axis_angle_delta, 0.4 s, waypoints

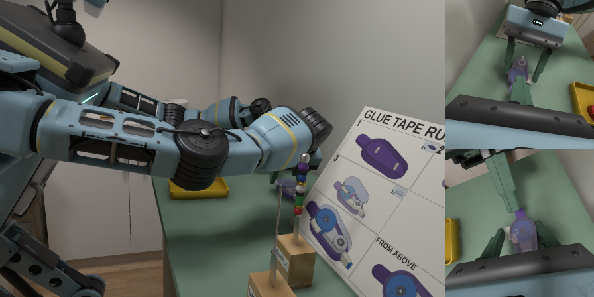R 666 36 39, -2 59 -81, 100 2 0, 65. L 665 80 68, 11 -84 -54, -99 -12 0, 0. Camera 362 -817 367, 14 95 -27, 99 -13 5

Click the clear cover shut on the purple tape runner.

right position: 0.0 0.0 0.0; gripper: 5.5
left position: 0.0 0.6 -0.3; rotation: 0.14 0.76 -0.64 0.1; gripper: 0.0
